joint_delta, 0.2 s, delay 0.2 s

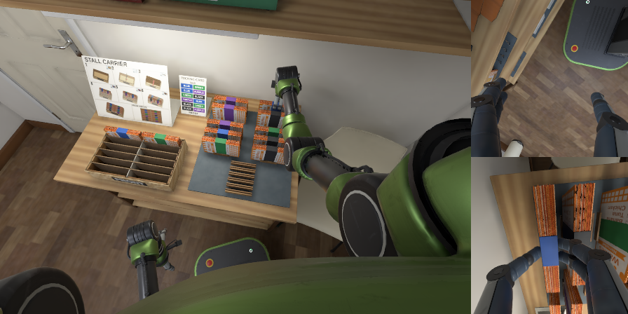R joints 14 35 58 -8 -53 -167, 719 -397 130, 0 0 -100, -91 42 0, 20, tips 0 -19 145, 12 19 146, -12 18 147. L joints 6 -30 110 0 -110 0, 224 236 -14, 17 2 -99, -98 -10 -17, 126, tips 0 75 145, 12 -74 147, -12 -74 147. Torso joints 718. Base. Head -15 62. Camera 96 -18 904, 45 -12 -89, -26 -97 0

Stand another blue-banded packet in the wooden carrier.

R482415751464422516485t500509497i500492497m500492498 L500499500500501500500 B500500500
